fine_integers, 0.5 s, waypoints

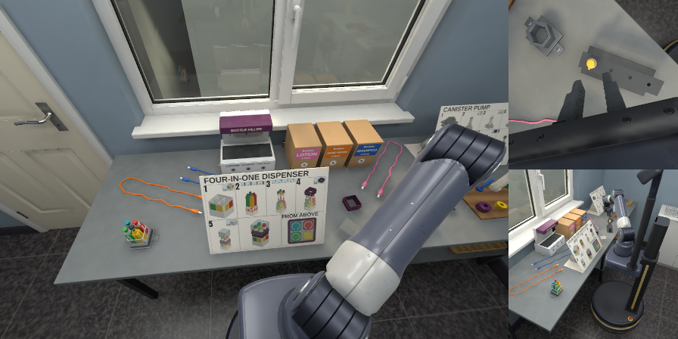R 393 -545 149, -17 -27 -95, -85 53 0, 28. Base. Head -6 49. Camera 19 143 774, 66 -7 -75, -10 -99 0
39328,-54539,14936,13862,-24845,2229,2777,0,0,0,-1007,8504

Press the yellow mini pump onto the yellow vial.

39415,-55048,14562,13813,-24859,2297,2777,10,-23,0,-1018,8500
